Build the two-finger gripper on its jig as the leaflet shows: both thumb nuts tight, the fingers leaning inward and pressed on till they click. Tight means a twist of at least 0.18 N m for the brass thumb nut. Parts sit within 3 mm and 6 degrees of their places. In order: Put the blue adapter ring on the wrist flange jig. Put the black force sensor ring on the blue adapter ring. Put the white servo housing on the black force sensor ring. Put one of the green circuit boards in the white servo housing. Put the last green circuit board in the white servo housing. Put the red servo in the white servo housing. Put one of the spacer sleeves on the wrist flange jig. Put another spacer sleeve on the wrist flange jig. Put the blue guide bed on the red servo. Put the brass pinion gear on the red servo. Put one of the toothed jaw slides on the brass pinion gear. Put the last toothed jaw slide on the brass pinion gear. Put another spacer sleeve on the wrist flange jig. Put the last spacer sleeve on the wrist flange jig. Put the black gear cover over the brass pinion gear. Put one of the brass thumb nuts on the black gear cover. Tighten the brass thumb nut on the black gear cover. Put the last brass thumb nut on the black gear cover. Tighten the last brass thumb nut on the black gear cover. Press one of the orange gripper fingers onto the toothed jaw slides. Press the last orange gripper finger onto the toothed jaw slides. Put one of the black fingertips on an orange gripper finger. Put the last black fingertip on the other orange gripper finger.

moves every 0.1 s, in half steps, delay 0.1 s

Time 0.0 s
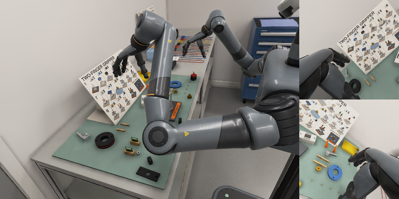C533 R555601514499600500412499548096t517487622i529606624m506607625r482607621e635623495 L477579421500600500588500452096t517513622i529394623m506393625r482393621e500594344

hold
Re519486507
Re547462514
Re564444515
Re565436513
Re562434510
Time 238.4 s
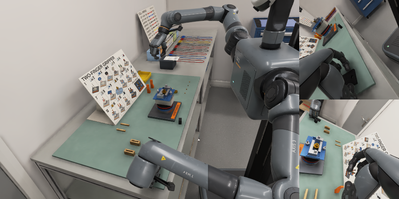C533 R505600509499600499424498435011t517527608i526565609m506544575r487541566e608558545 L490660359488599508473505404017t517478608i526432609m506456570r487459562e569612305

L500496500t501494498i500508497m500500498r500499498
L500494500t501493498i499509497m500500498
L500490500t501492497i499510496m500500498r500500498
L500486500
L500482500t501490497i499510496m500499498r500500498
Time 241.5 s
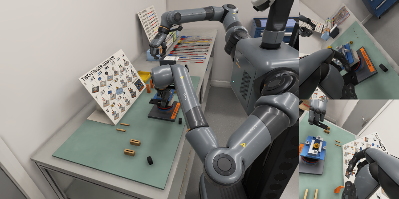C533 R505600509499600499424499435011t517527608i526565609m506544575r487541566e608557545 L507622431485599504480501402018t517478609i526432610m506455563r486458557e538609328

L525468601
L525478601501498503500
L522498588501498503500
L517518570502498501500
L510532538502498501500
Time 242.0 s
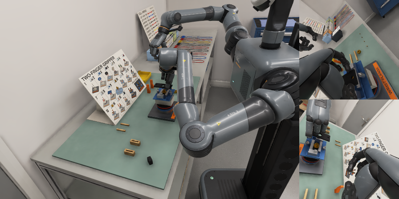C533 R505600509499600499424499435011t517527608i526565609m506544575r487541566e608557545 L514618459484599502483500401018t517478609i526432610m506455563r486458557e526605353

L503536512
L498526499
hold
hold
hold
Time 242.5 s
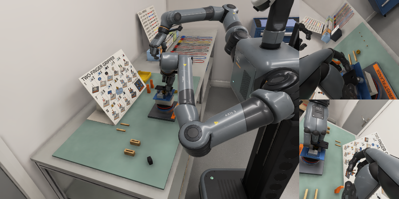C533 R505600509499600499424499435011t517527608i526565609m506544575r487541566e608557545 L514623461484599503483500401018t517478609i526432610m506455563r486458557e526607353

L500506500
L501510498
L501512498
L500510500
L500506500
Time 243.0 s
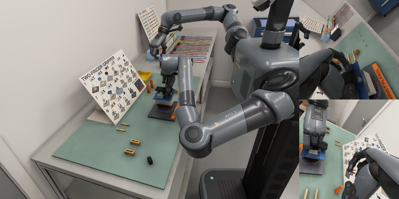C533 R505600509499600499424499435011t517527608i526565609m506544575r487541566e608557545 L514626461484599503483500401018t517478609i526432610m506455563r486458557e527608353

hold
hold
L500506500500502500500
L500512500
L500510500
hold
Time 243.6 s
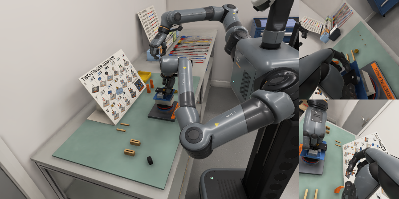C533 R505600509499600499424499435011t517527608i526565609m506544575r487541566e608557545 L514627461484599503482500402018t517478609i526432610m506455563r486458557e527609352

hold
Ri500500501
Rt500498504i500504506m500500504
Rt500487512i501517514m500504522
Rt500474515i503531514m500527542
Rt500468509i503530507m500552542
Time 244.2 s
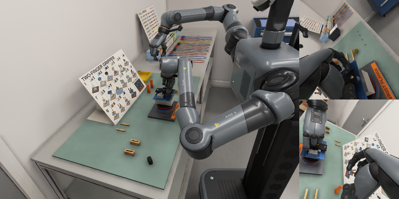C533 R505600509499600499424499435037t517513620i527585624m506550601r487541566e608557545 L514628461484599503482500402018t517478609i526432610m506455563r486458557e527609352

Rt500474502i502522500m500551524
Rm500536506
Rm500517500
hold
hold
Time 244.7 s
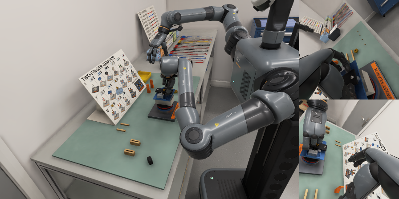C533 R505600509499600499424499435096t516488622i529607623m506607625r487541566e608557545 L514628461484599503482500402018t517478609i526432609m506455563r486458557e527609352

hold
hold
hold
hold
Lt503488495
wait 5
Lt502489496i499511496
Lt501494498i500505498
Lt500501500i500500499
Li500499500
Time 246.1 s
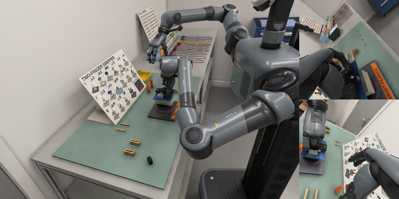C533 R505600509499600499424499435096t516488622i529607623m506607625r487541566e608557545 L514628461484599503482500402018t517478609i526432609m506455563r486458557e527609352

Lt500502500i500498500
Lt500503500i500497500
Lt500504500i500496500
Lt500508502i501491501m500501505r500501504
Lt500506501i501492501m500500506r500501505
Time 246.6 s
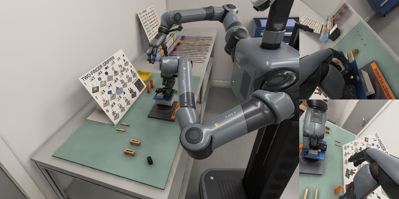C533 R505600509499600499424499435096t516488622i529607623m506607625r487541566e608557545 L514628461484599503482500402024t517482609i526428609m506455563r487458557e527609352

Lt500503500m500500506r500501505
Lm500500506r500501505
L501500498m500501505r500501505
L500498496
L500494496m500500502
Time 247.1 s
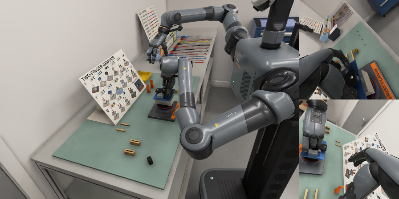C533 R505600509499600499424499435096t516488622i529607623m506607625r487541566e608557545 L514628461484599503482500402031t517487609i527421610m506456573r487460566e527609352

Rt500503501i500497501 L499490497
R494506513500504500500t500512502i499489502m500494500 L500478500
R487516531500510500500t500517501i499485501m500488500 L500460500
R477528553500520500500i499488500m500488500 L496446485500498500500
R468538571499530502500t500510500i499490500m500488500 L490440462501492498500
